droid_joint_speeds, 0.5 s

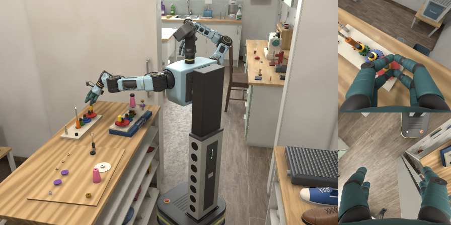R joints 138 67 -103 102 -65 116 129, 392 -330 396, 0 0 -100, 0 100 0, 112, tips 19 -66 131, 19 66 131, -19 66 131, -19 -66 131. L joints 81 38 -90 64 -132 85 8, 639 401 126, 25 57 -79, 92 -39 1, 0, tips 19 5 131, 19 -7 131, -19 -9 130, -19 4 130. Torso joints 754. Base. Camera -1185 1294 979, 67 -61 -43, -67 -74 -1

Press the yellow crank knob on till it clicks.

[-0.01, -0.04, -0.01, -0.03, 0.00, -0.01, 0.00, 0.00, 0.000, 0.000, 0.000, 0.000, 0.000, 0.000, 0.000, 0.000, 0.000, 0.000, 0.000, 0.000, -0.07, -0.06, -0.01, -0.15, -0.01, -0.11, -0.02, 1.00, 0.000, 0.003, -0.001, 0.000, 0.000, 0.000, 0.000, 0.000, 0.000, 0.000, 0.002, 0.000, -0.001, 0.000, 0.000, -0.002]
